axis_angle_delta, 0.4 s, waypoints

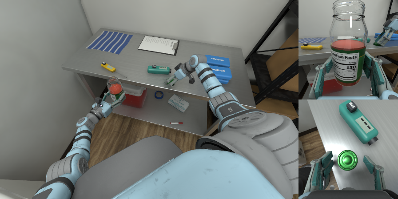R 500 -429 25, 46 18 -87, 35 -94 -1, 86. L 554 -88 35, 53 -84 -11, -85 -53 0, 74. Camera 84 -36 600, 50 -28 -82, -49 -87 0

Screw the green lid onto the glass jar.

right position: 0.2 0.1 0.1; rotation: -0.38 0.93 0.01 14.5
left position: -0.1 0.0 0.1; rotation: -0.73 -0.69 -0.03 0.2; gripper: 6.4
